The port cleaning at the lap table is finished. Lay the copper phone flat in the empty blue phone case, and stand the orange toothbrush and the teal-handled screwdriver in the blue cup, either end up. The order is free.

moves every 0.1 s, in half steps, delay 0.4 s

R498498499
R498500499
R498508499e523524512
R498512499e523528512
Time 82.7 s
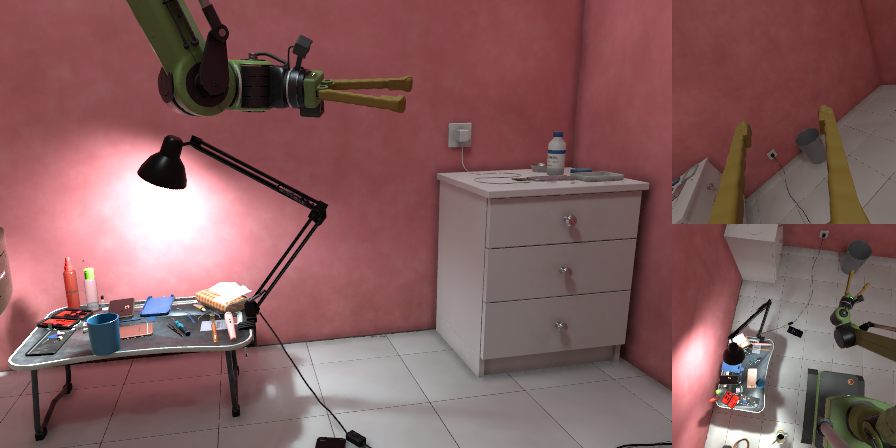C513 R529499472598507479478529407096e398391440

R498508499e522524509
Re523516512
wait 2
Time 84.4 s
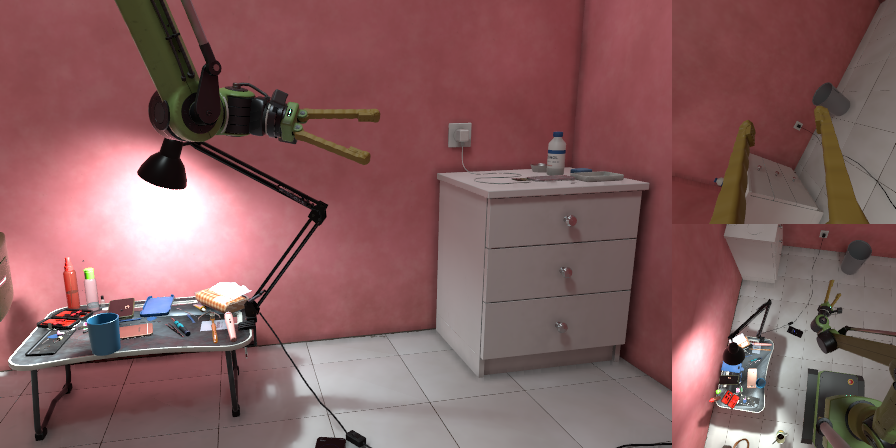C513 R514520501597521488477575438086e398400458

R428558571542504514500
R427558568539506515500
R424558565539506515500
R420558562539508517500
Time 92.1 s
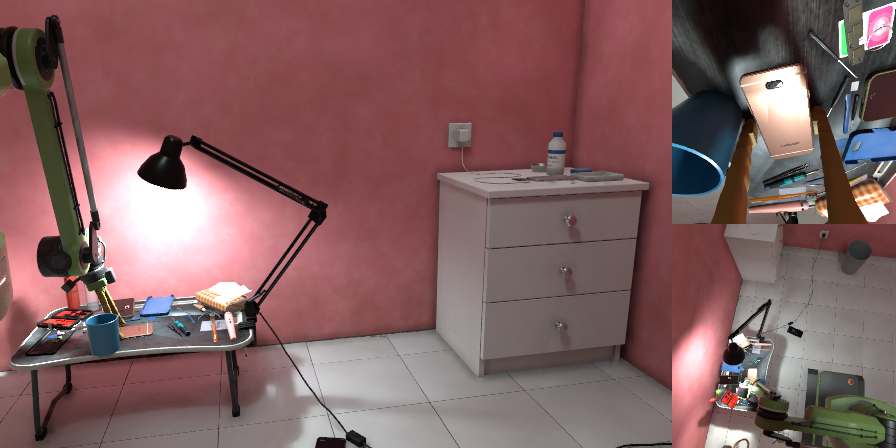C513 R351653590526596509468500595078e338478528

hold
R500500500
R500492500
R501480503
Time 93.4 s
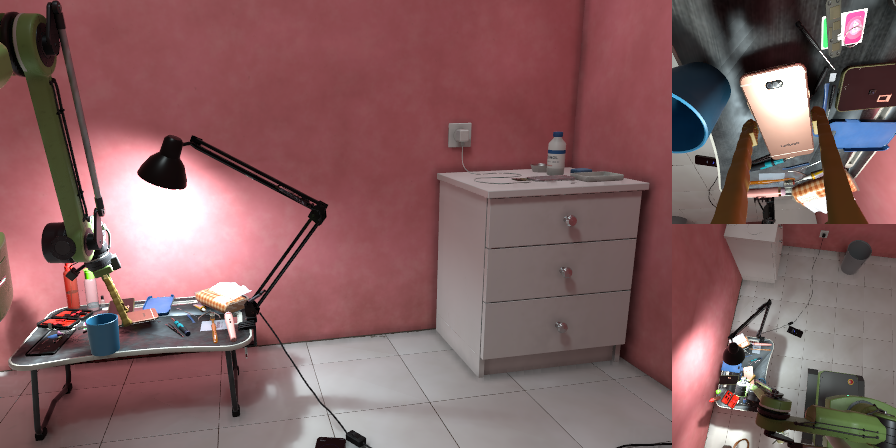C513 R354644600524596517448498585077e342472527

R508494577510440495500
R508492572510440495500
R506492565510440495500
R501494559510440495500
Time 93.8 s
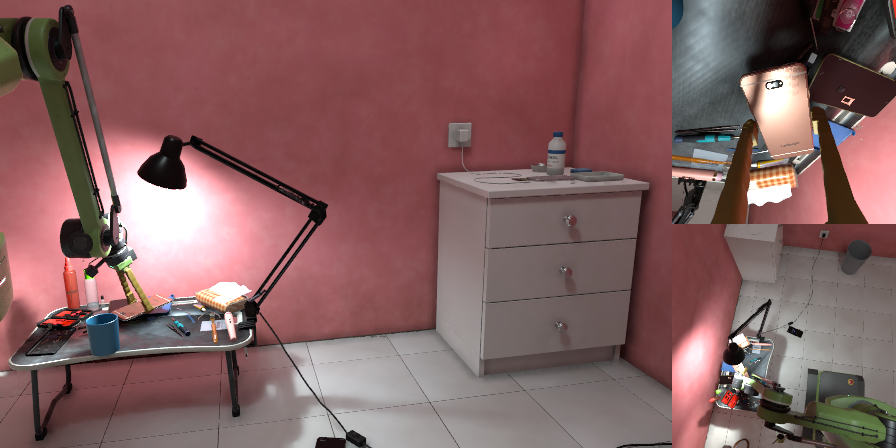C513 R358643616518594529420497560077e347474528

R501494549509448497500
R499494540508456496500
R502494526507468498500
R501496515504480499500
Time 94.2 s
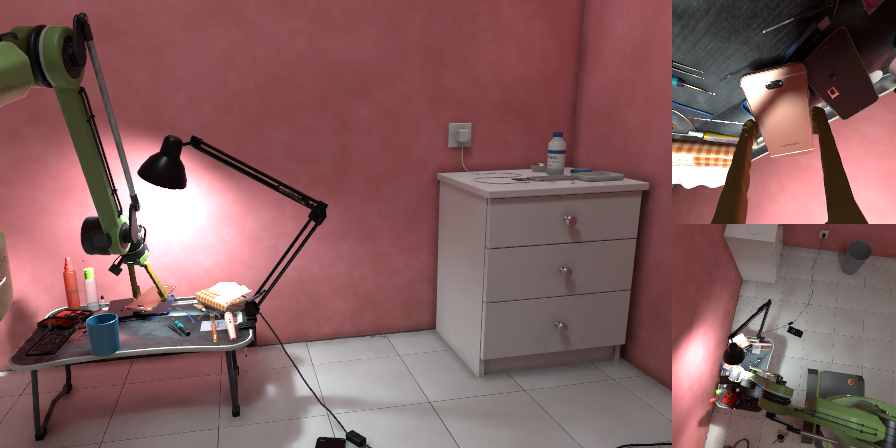C513 R360642633504591541401498514077e355479530

R498496506
hold
hold
hold
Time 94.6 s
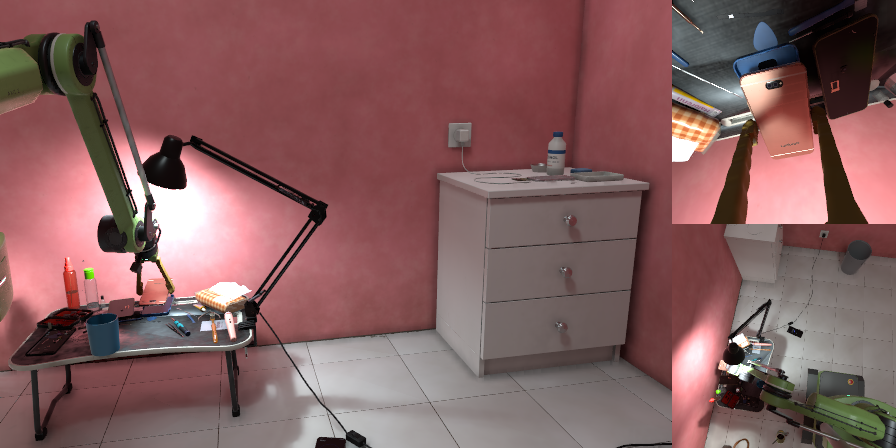C513 R360642641493589545401500485077e359481530

R501502496
R502508494
R503514491
R501518490
R501518492498500499500
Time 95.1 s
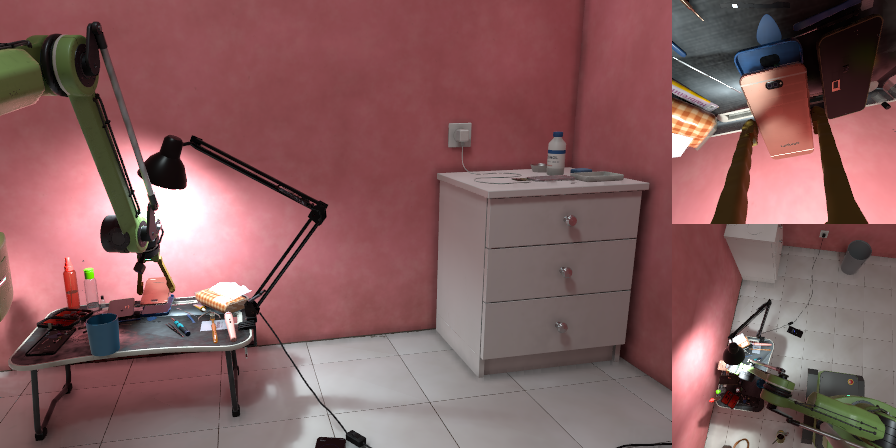C513 R360642641492589545401500483077e359482530

R499514496
R501510496496500499500
R502508494494500498500
R501506492494500498500
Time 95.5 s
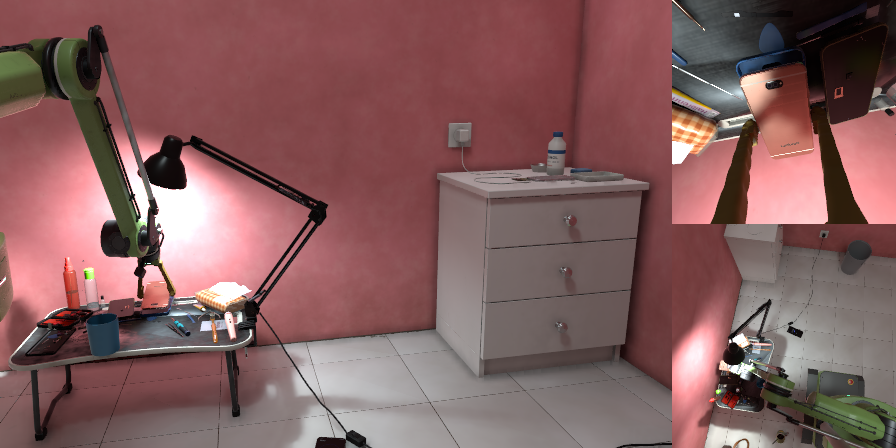C513 R360645639492589545401500483077e359483530

R499504491494500498500
R500504494494500500500
R501502498494500500500
R500500500
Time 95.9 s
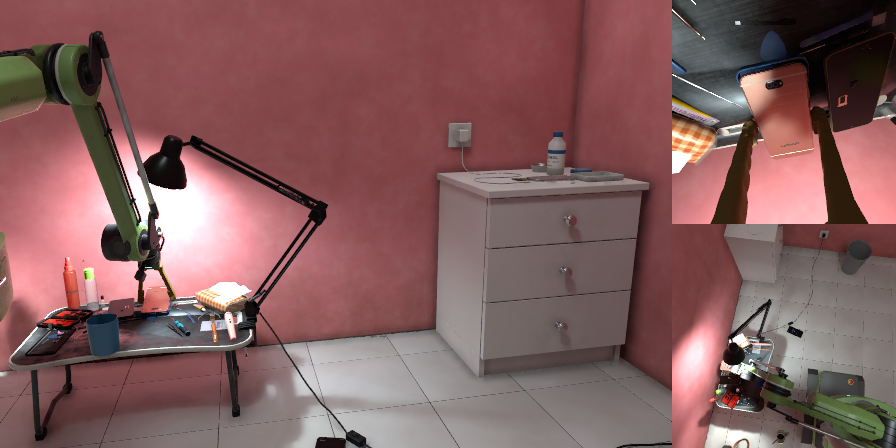C513 R361648638493590543401501483077e359486531

hold
hold
hold
R500498500500500500510
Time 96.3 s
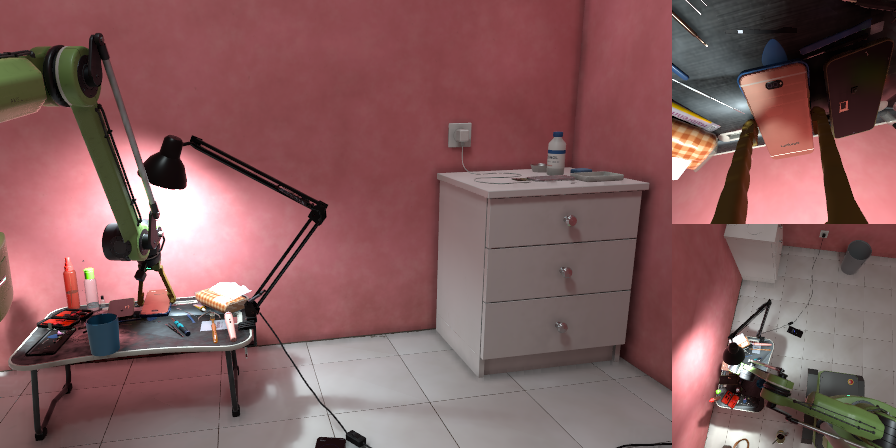C513 R361649637493592538401500483077e359487531

R500498500500500500508
hold
hold
hold
hold
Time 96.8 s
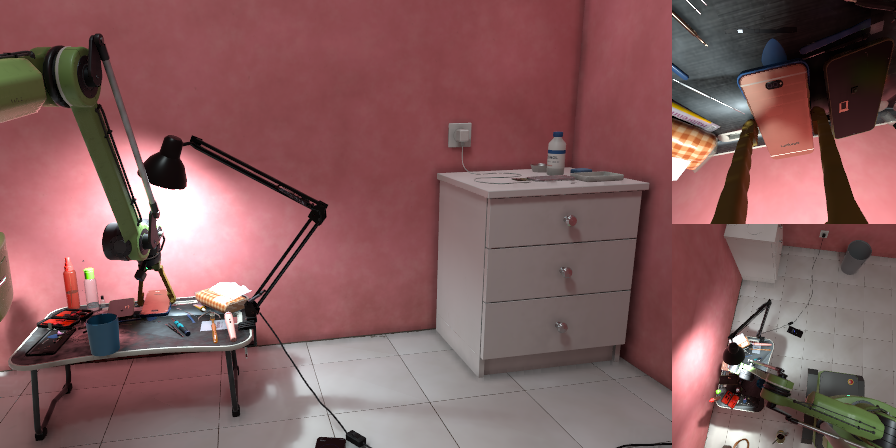C513 R361649637494592538401500483080e359487531

R499492497501500498460
R501484492501498498460
R509476480500496500460
R520472465498492499460
R537472447497486501460
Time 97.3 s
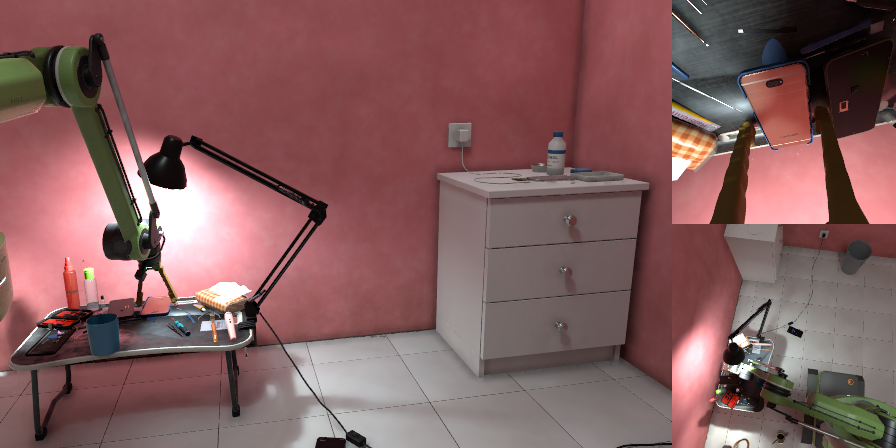C513 R361649637494592538401500483085e359487531

R552474433497478501467
R564476422497472501500
R570480418499466502500
R568480415501464503500
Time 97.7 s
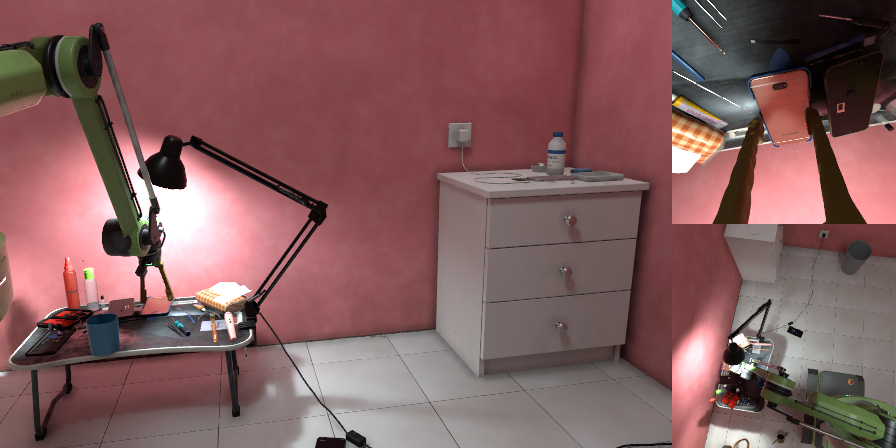C513 R363645633493592538402501480056e361481530

R564478414502464501500
R554484421504468501500
R542498432503472503500
R529510451503480503500
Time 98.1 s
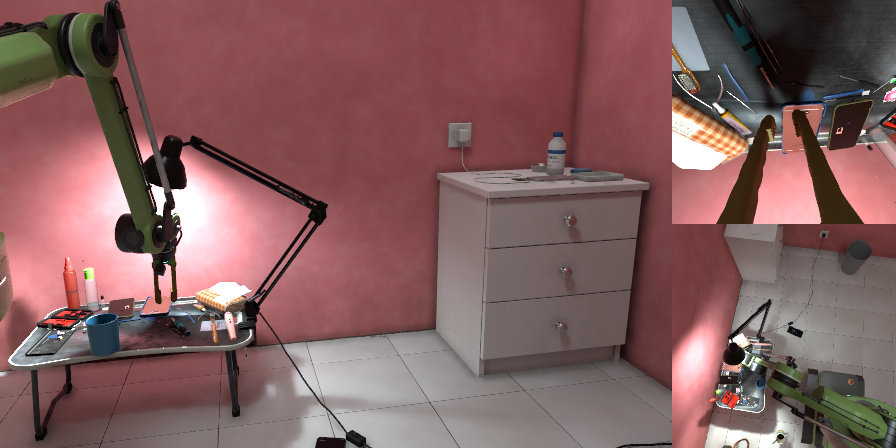C513 R376640617485592535408500461023e373471526

R517520468502488501500
R507522485500494500500
R501518496
R500510500
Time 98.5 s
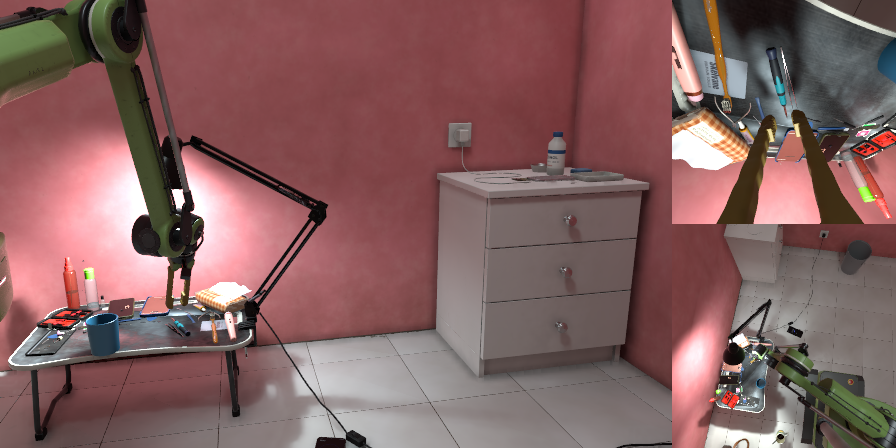C513 R388637600475591533420500440023e386466521

hold
hold
hold
R500508500
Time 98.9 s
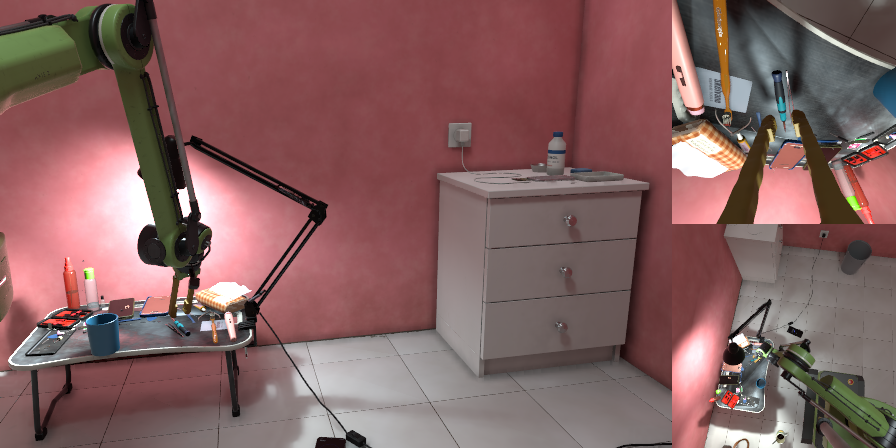C513 R390642595472590533424500435023e390469521

R500518500
R503530499
R504534499501498498500
R508526503501494498500
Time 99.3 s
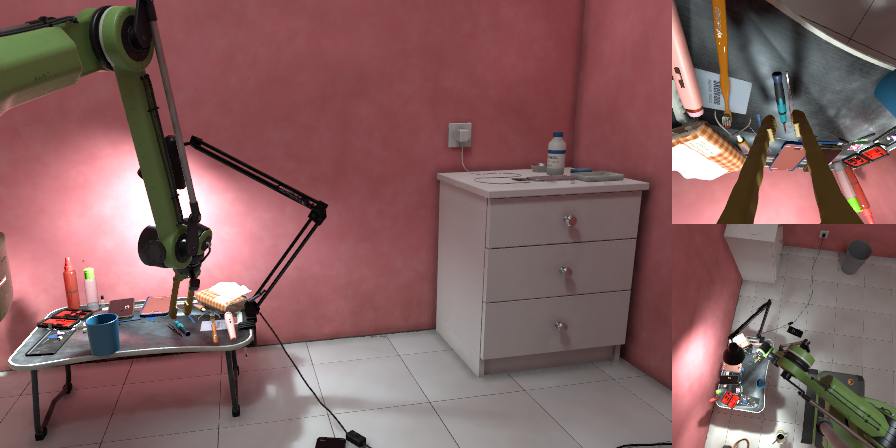C513 R390643595472591532424500435023e390470522

R509514505500490500500
R510506508500490500500
R509504509500490500500
R506506506500492500500
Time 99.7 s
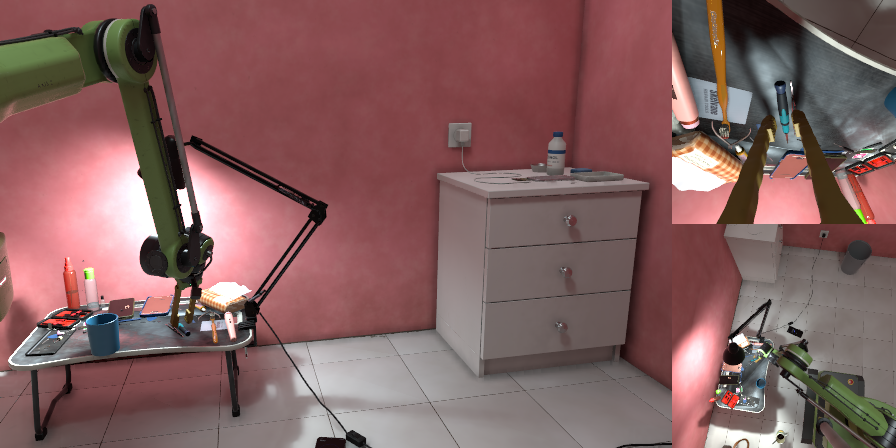C513 R391649596472591532425501434023e391477523

R503512503
R500510500
R500508500
hold
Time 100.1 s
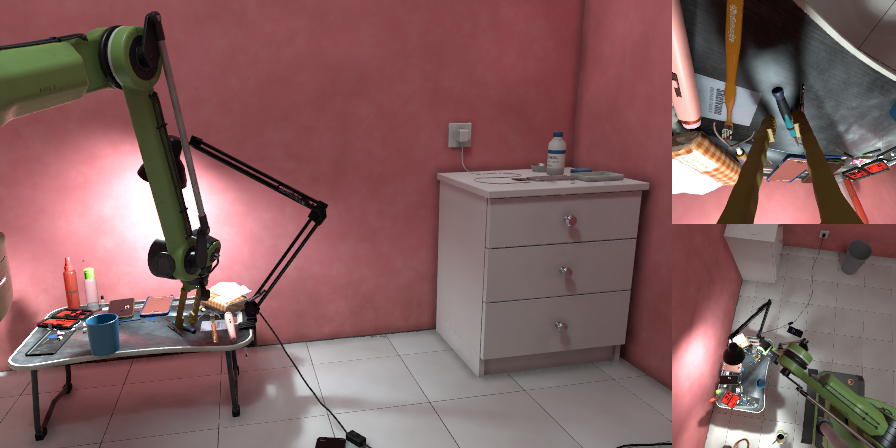C513 R393651597470591530430500429023e393479523

hold
R500504500498500499490
R500502500498500499490
R500502500500500500490
R498502499500500500489
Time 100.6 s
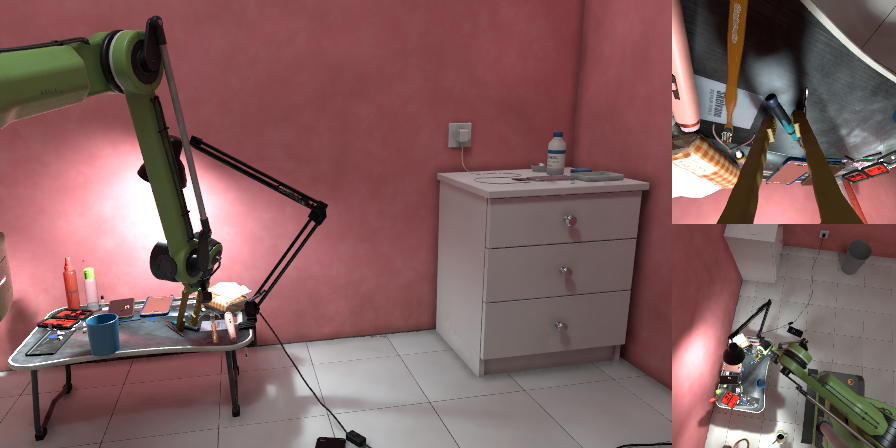C513 R394652597470590530430500428023e393481523

hold
hold
hold
hold
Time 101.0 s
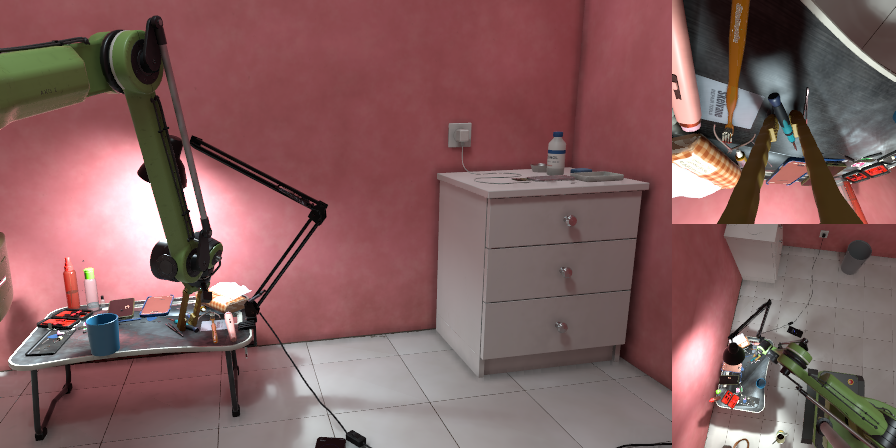C513 R394652597470591530431500428016e393480523

hold
R498494499
R498484499
R498466499500502500500
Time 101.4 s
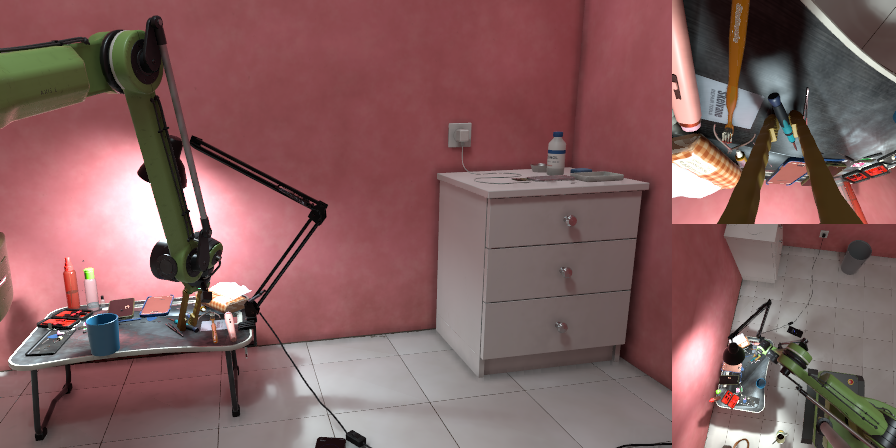C513 R394652597470591530431500428015e393480523

R496452501497504501500
R487446496493514508500
R474450489486526516500
R462456481477540526500
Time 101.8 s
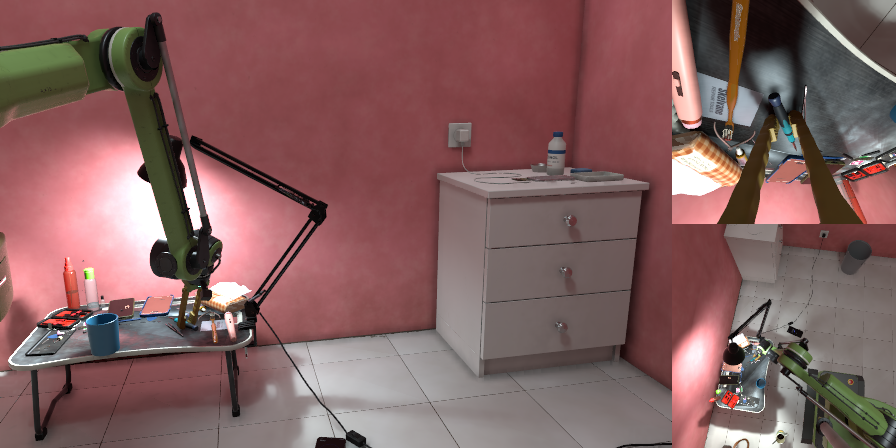C513 R394649597470591529430500428015e393477523

R451464477468550532500
R444470473461556534500
R442472470457558534500
R443470468454558535500
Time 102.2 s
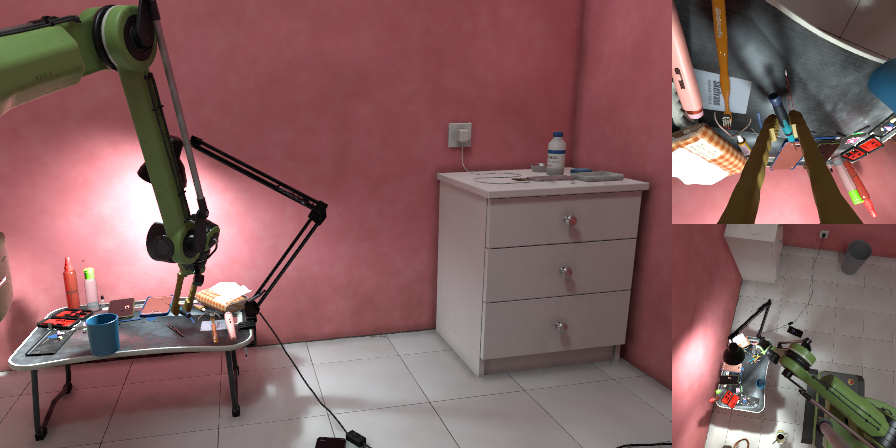C513 R390639596466590527421489439015e391470521

R443468468451558534500
R444466467448556531500
R446464465444554528500
R448462466443554525500
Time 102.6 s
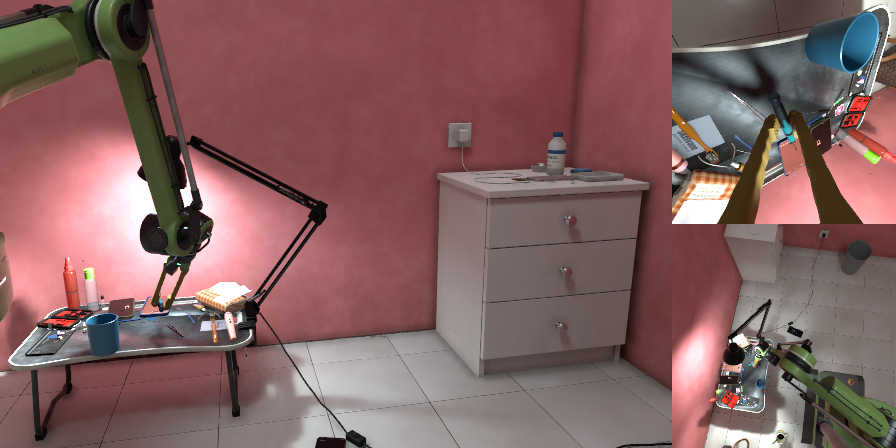C513 R378633590454587518411456485015e389465520

R449460464441552525500
R449458462438550522500
R451458463434548520500
R454456461433546518500
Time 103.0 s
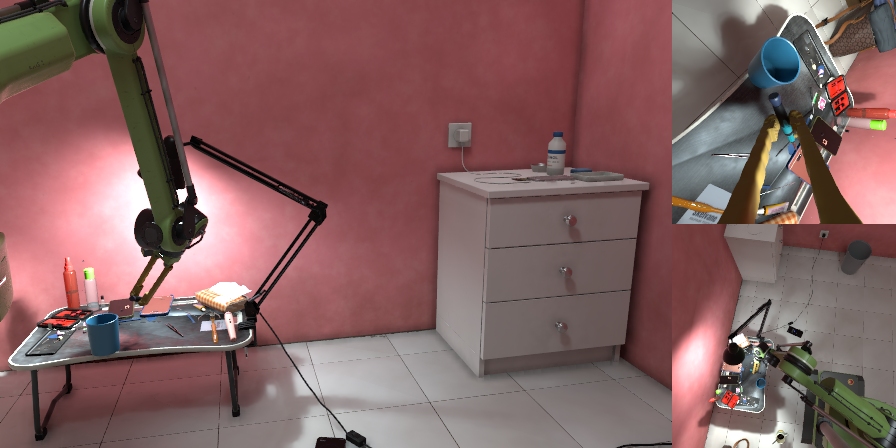C513 R366626582441580508428443540015e387462520

R458456461432544513500
R463458465437538511500
R470464471447530508500
R480474479463520504500
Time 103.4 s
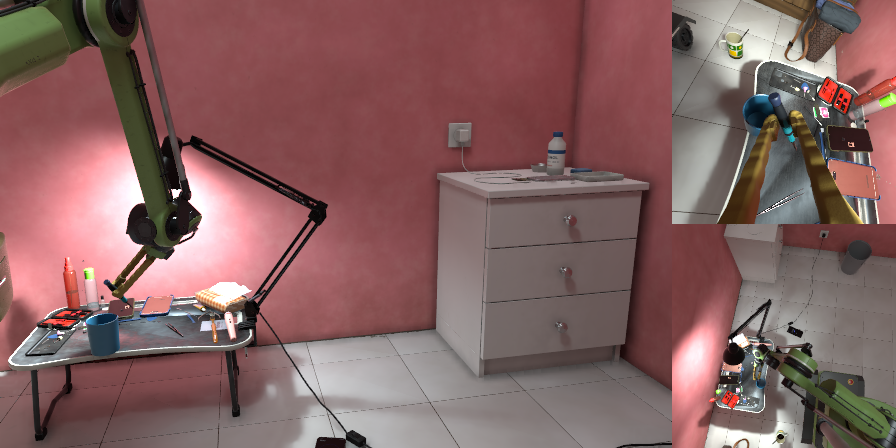C513 R354616573429570496464469588015e384458519

R485484487476512503500
hold
hold
R500498500499500502500
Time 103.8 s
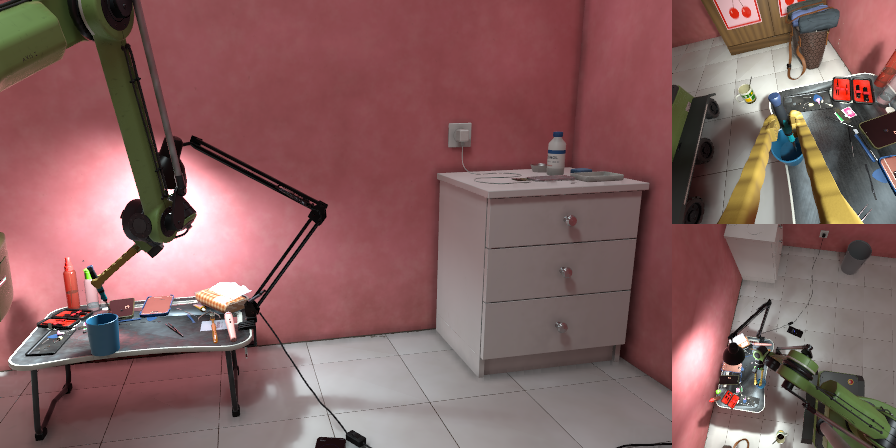C513 R348608567423563487487505599015e382455518

hold
hold
R498510499
R499522497
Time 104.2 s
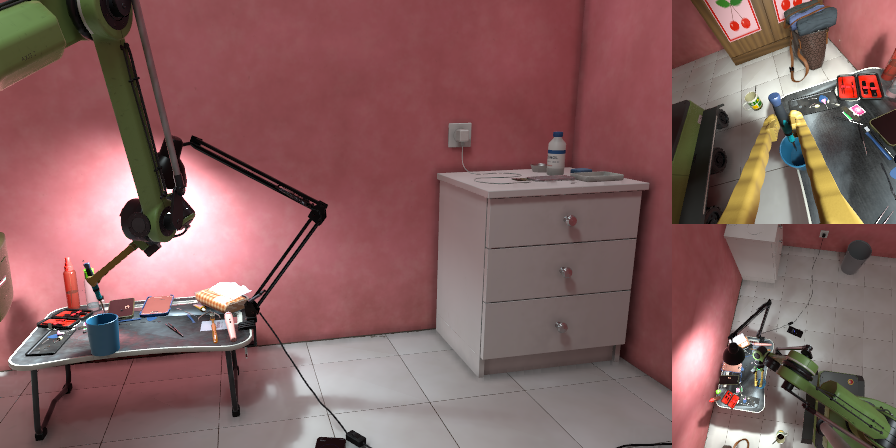C513 R347607566422561486489510599015e382456519

R498540499
R498552499
R499562497
R499562497
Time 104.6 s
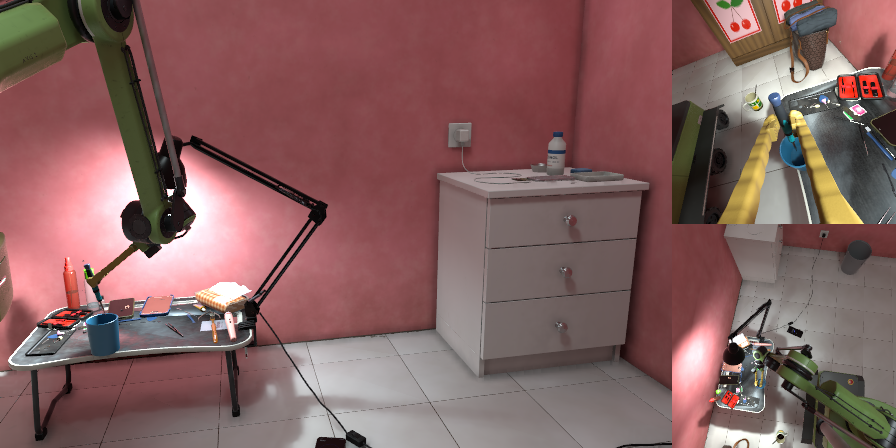C513 R347610566422561486489510599015e382458519

R498558499
R499548497
R499536497
R500524500
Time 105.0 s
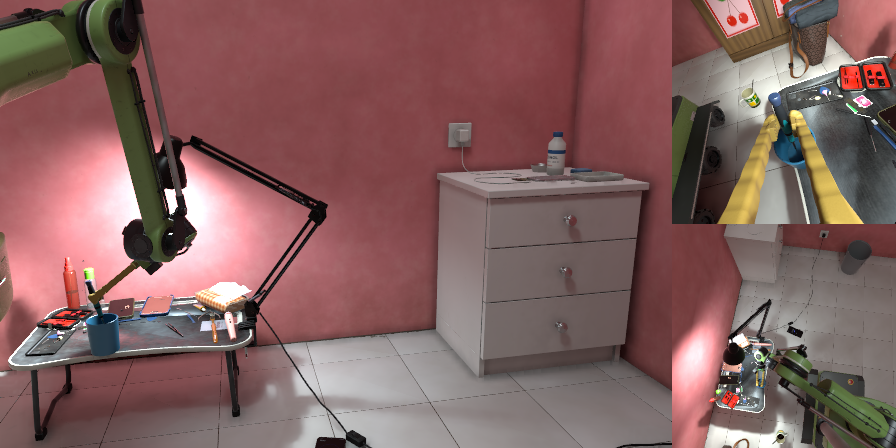C513 R347622566422561486489510599015e383470523

R500514500
R500508500
R500506500499500497500
hold
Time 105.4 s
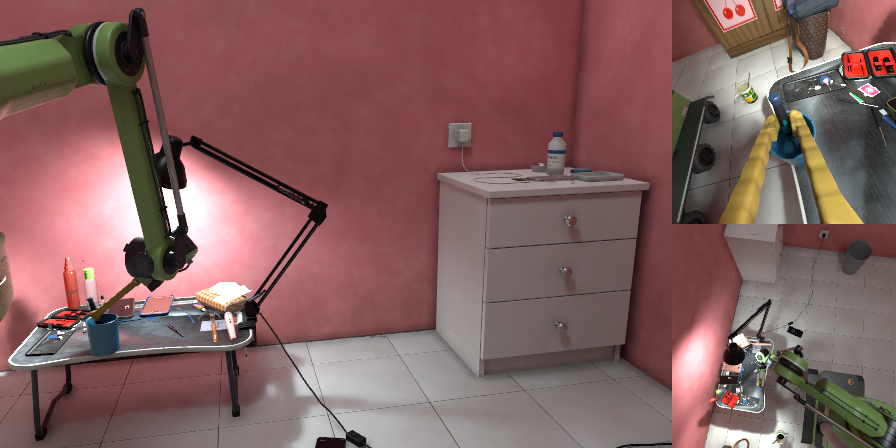C513 R347631566422561486489510599015e384478525

hold
R500502500501500498515
R500500500
hold
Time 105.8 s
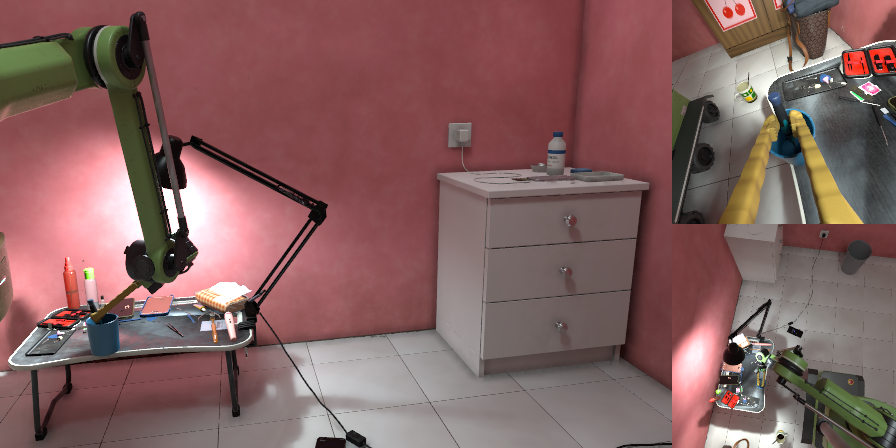C513 R347631566422561485489510599014e384478525

hold
hold
hold
hold
hold
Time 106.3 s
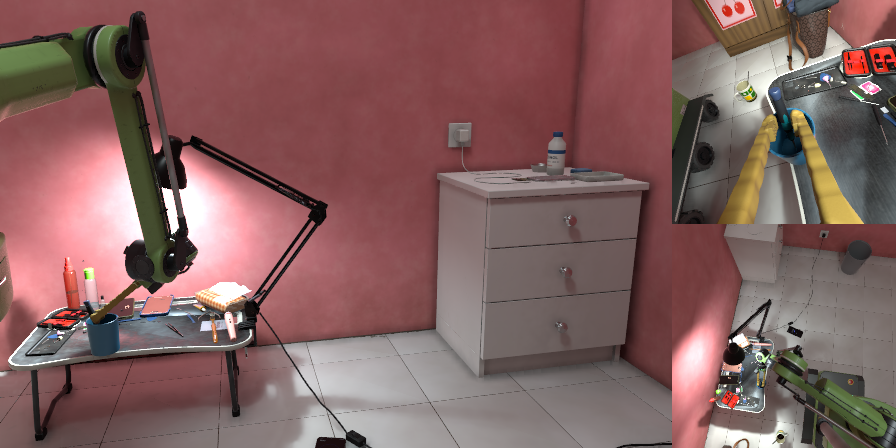C513 R347631566422561485489510599027e384478525

R503492503500502500495
R509484505
R520472509500502500500
R527460513500504500500
R530444516500504500500
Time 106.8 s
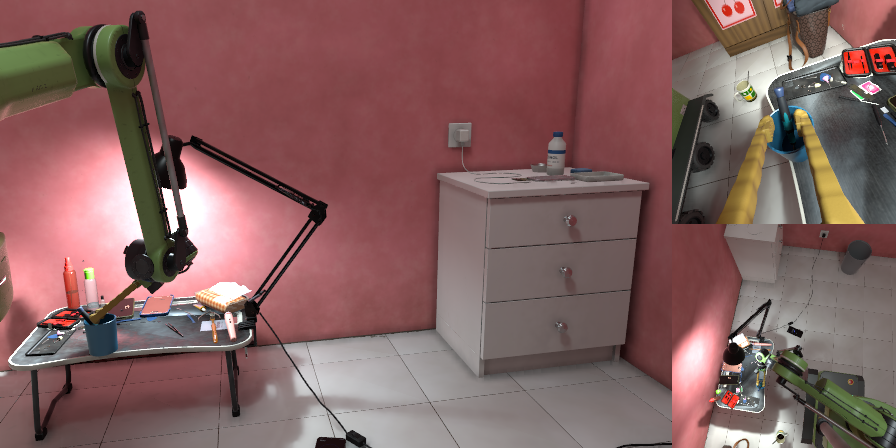C513 R347631566422561486489510599030e384478525

R530434516504504499500
R532446517515498494500
R535466520528488490500
R546498528544476483500
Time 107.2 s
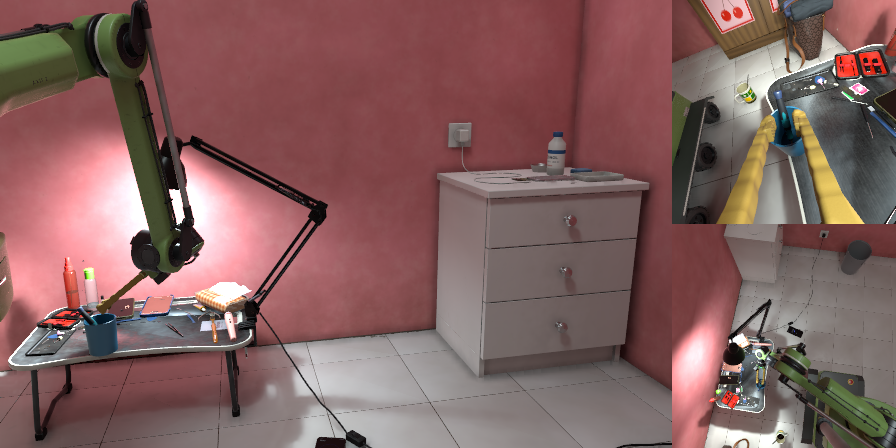C513 R353622569422561488492510599025e387470523

R559524532556466477500
R570544536563458470500
R577548536564450465500
R581548535562444459500
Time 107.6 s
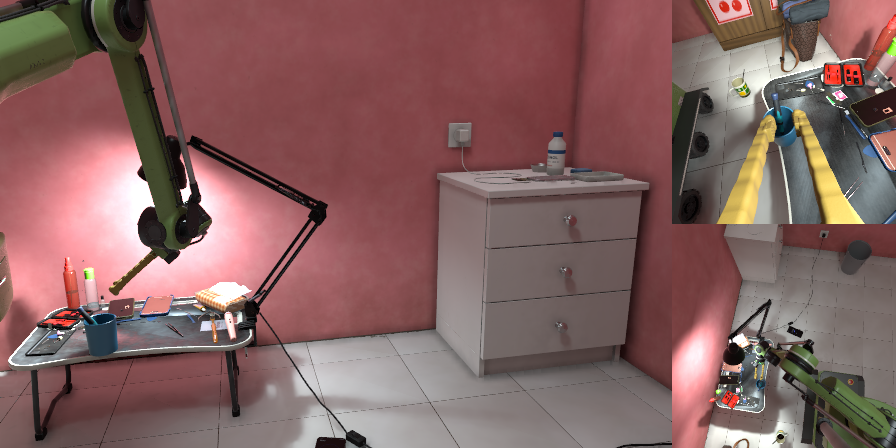C513 R361615573428569494483491598025e388460518

R586542533557440456500
R589538530551436454500
R592532528547434453500
R592526526542432451500
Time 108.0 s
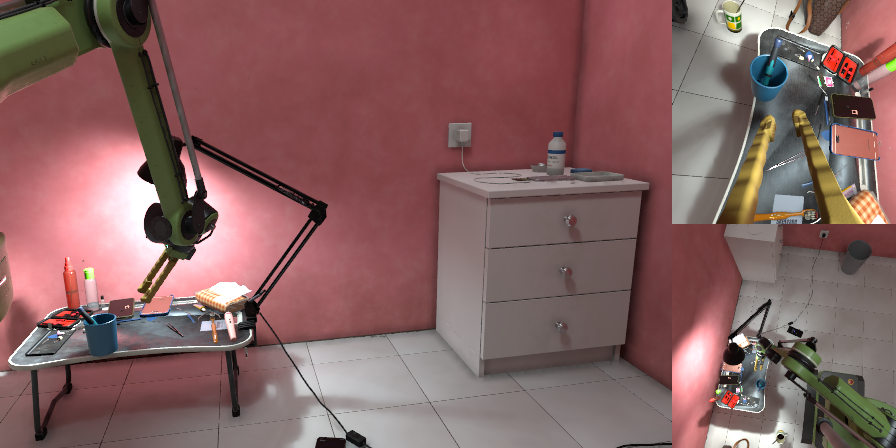C513 R378625581446584506444459572025e391459517

R591520524535432451500
R582520521526438454500
R568526516520448458500
R549530510513462468500
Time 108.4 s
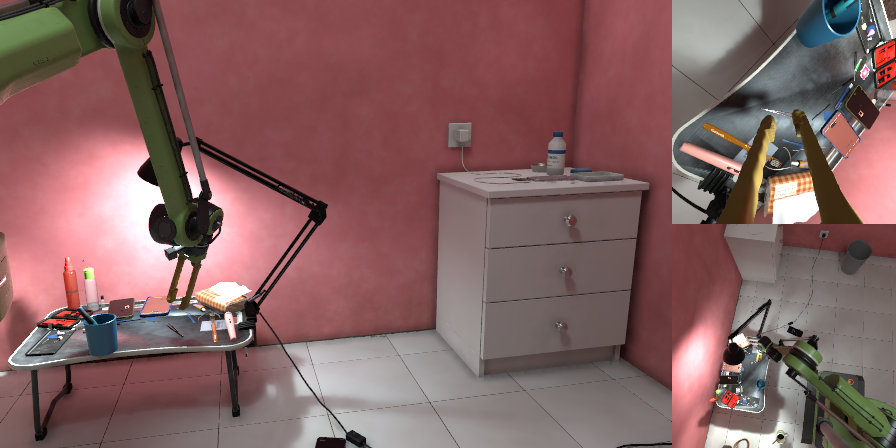C513 R398632587471594517408468520025e393460517

R532532506507476479500
R514528503504488489500
R502522501
R498510499
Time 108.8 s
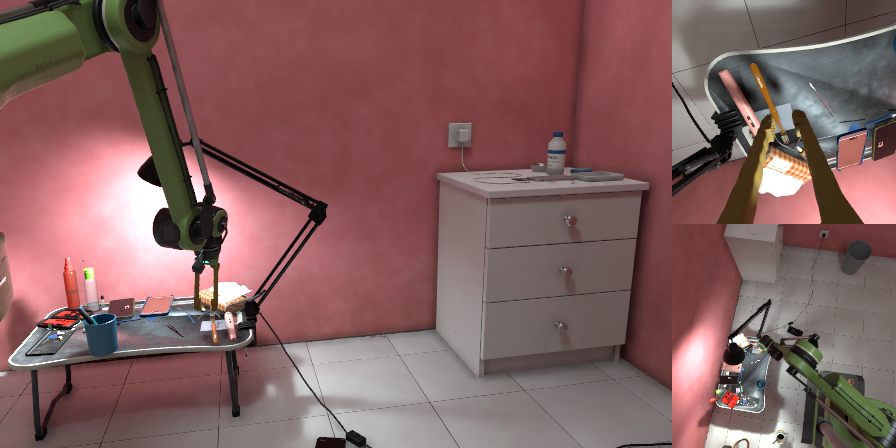C513 R411637590489597524402493481025e395461517

hold
hold
R498508499
R499518497
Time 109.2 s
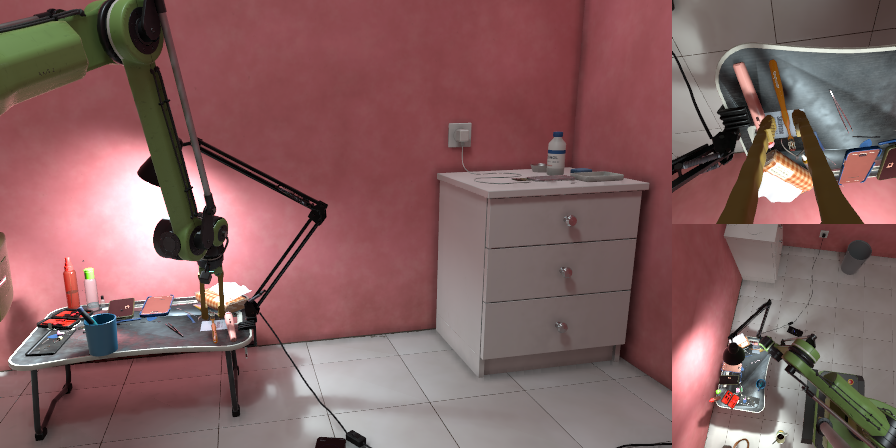C513 R414642591493597525404500473025e396467519

R501530498
R501536496
R501532498
R499524497
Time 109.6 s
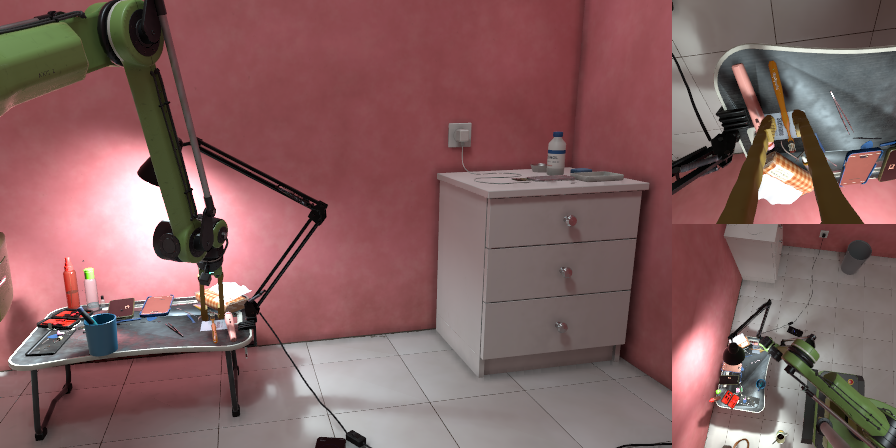C513 R414644591493597525404500473025e396469519

R498516499
R500510500
R500504500
hold
